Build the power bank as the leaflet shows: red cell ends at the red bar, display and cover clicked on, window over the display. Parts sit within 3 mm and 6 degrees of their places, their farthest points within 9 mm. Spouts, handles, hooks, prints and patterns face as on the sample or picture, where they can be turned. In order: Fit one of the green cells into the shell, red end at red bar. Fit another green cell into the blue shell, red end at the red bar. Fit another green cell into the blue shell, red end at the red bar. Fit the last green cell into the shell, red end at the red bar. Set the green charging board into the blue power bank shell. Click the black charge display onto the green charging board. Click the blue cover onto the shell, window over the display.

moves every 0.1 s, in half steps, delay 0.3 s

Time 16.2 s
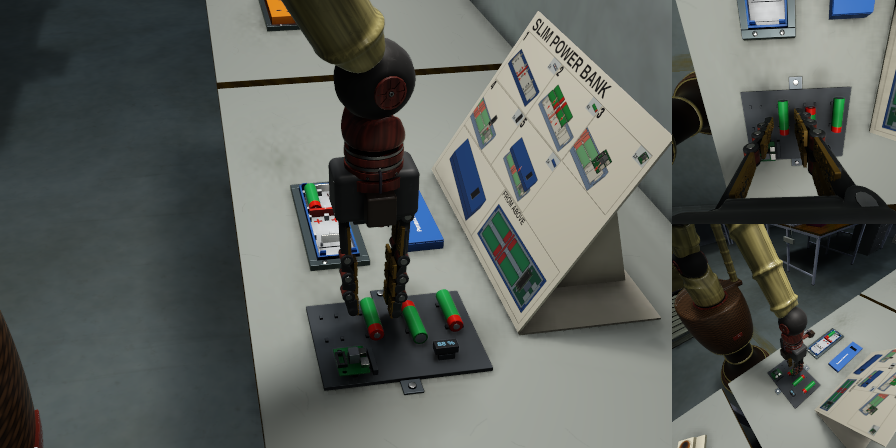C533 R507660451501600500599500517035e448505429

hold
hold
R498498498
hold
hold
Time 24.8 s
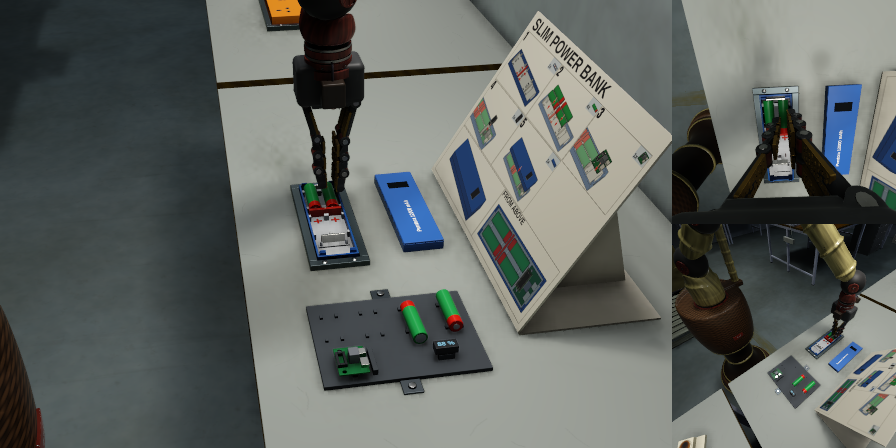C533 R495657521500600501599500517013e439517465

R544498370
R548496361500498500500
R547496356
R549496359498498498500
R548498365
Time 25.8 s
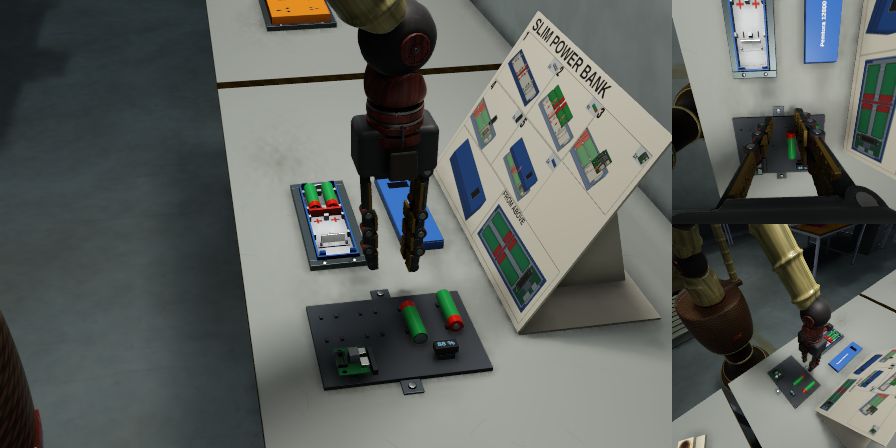C533 R514654463500600501598500518034e448506435

R507508475
hold
R498496500498498500500
hold
hold
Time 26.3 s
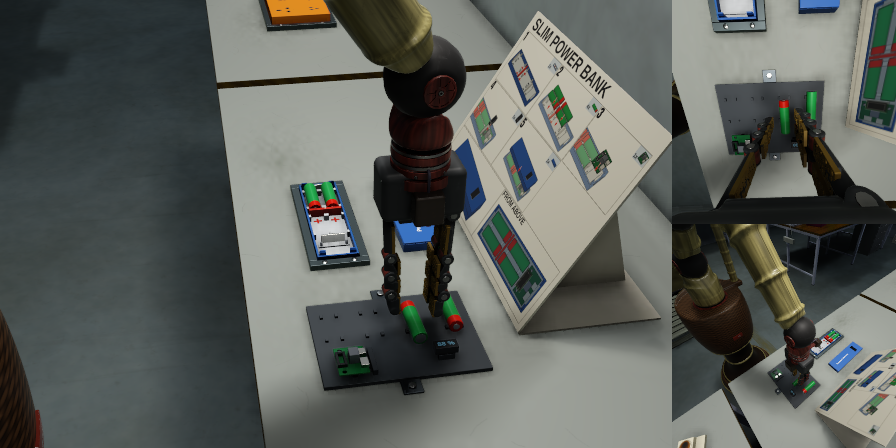C533 R519658450500600501598500518034e453508427

R500502498
R502510498
R500520498
R500524498500500500478
R498522498
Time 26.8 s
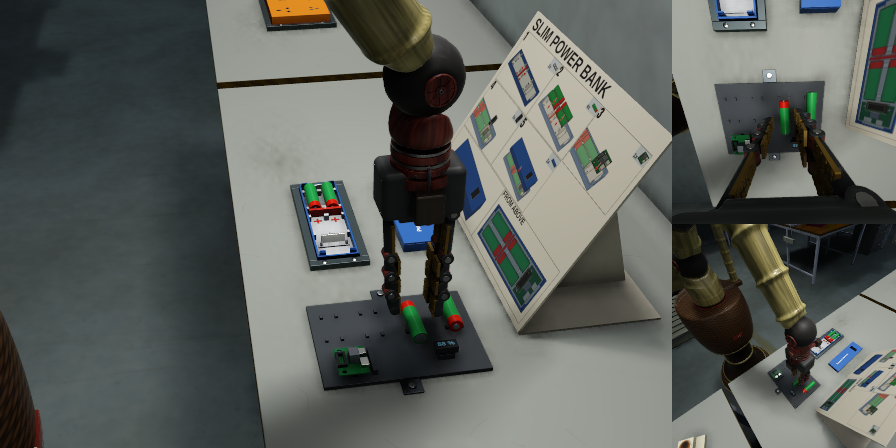C533 R519658450500600500598500519034e453508427

R498514498
hold
hold
hold
hold
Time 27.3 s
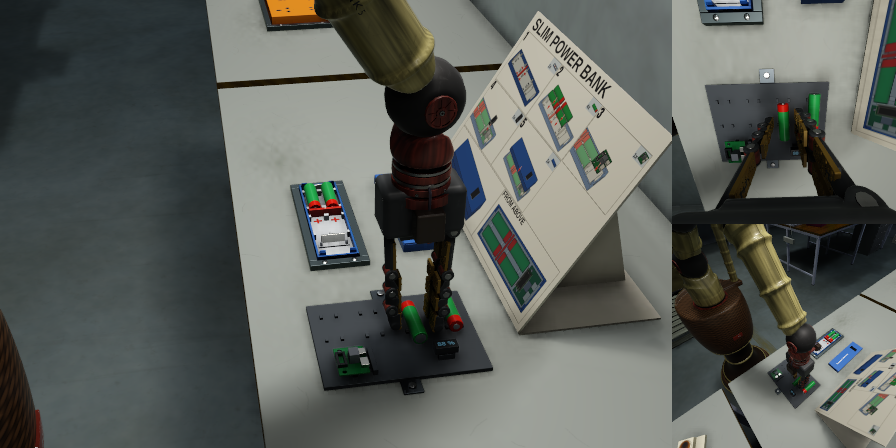C533 R520664450500600500598500519033e456511428

hold
hold
R498482500500498500492
R498468502
R494450509
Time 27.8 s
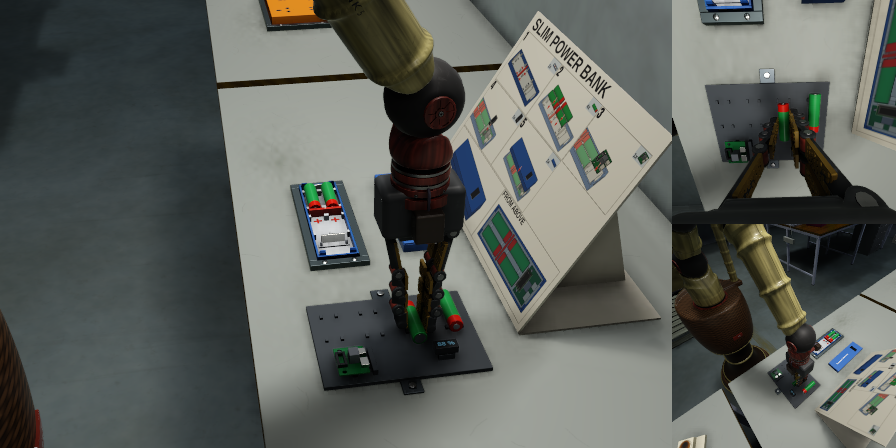C533 R519664450500600500598500519017e456512428

R486448520
R476458538500502500500
R468476557498502500500
R455490581496502501500
R445494601494502501500
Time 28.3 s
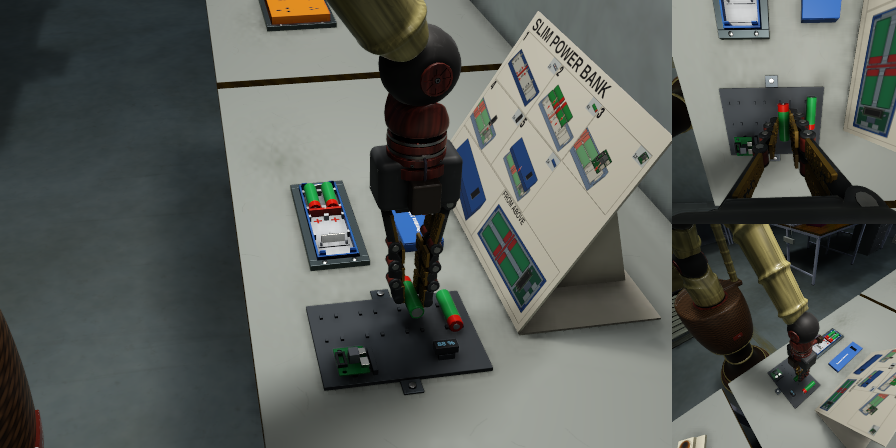C533 R518655453500600500598500520017e452507428

R438496614492502498500
R436496616494502499500
R438498608496502499500
R446502597498502500500
R452510584
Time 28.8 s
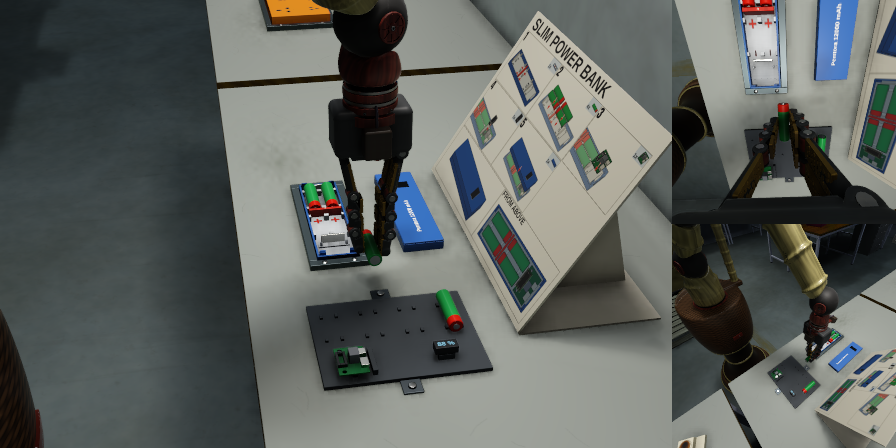C533 R506653477501600494598500518017e444505441

R461516574
R469518553
R479514534
R489506516
R495500503500500500500
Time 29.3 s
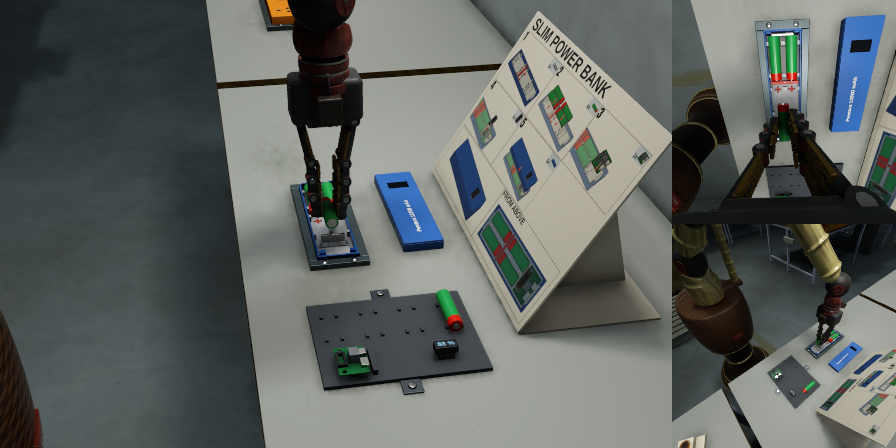C533 R494656500502600491599500517017e438510456

hold
hold
R498502500
R496508499
R496510499
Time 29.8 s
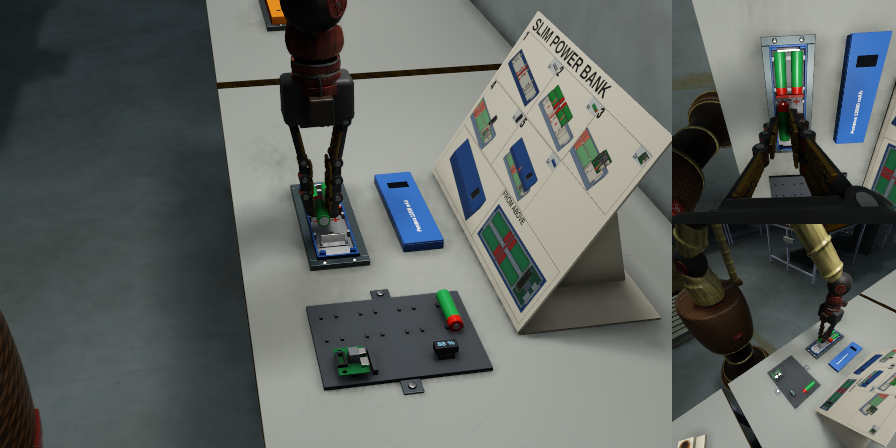C533 R492658504502600491599500517017e437512459

R498508498
R498504500504500501500
R498500500508500502500
R498498500512500502500
R499498496512500502500
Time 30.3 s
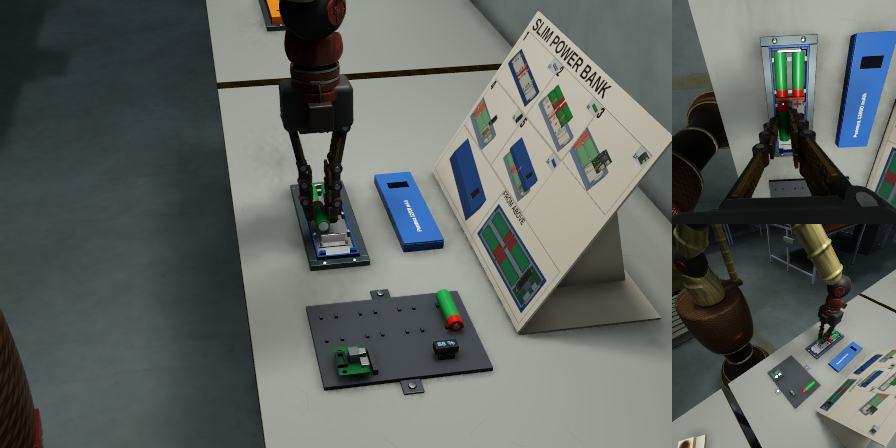C533 R491661504502600491599500517017e438513460

R499500496508500502500
R499500496504500499500
R499502496
R499502496502500500510
R499500496500500500506
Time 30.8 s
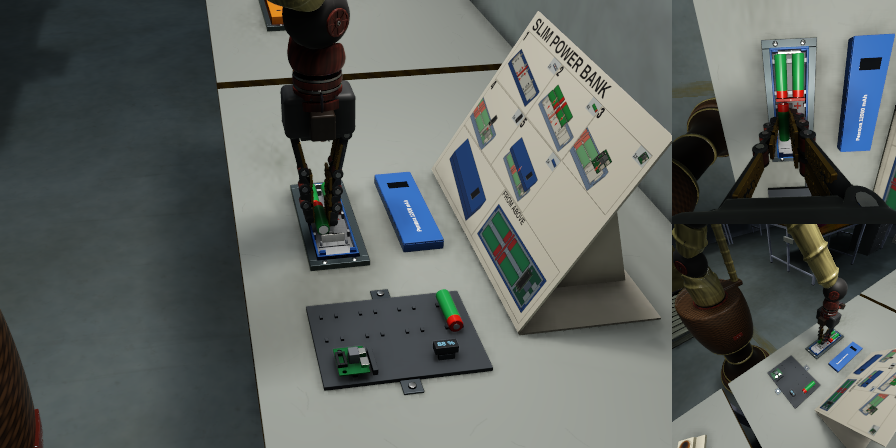C533 R491662504500600499598500517017e439512458

R499498496
R498496498500500500500
hold
hold
hold
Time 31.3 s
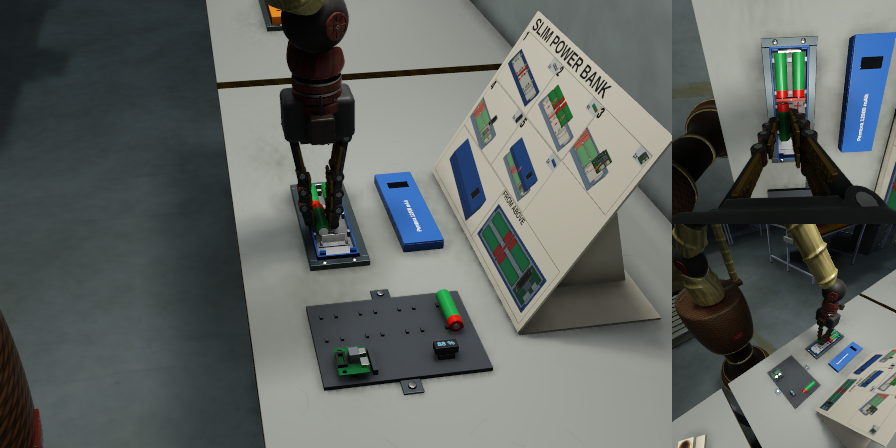C533 R491663504500600500599500517024e439512457

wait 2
R498486498
R498478498500500500486
hold
R498490498
hold
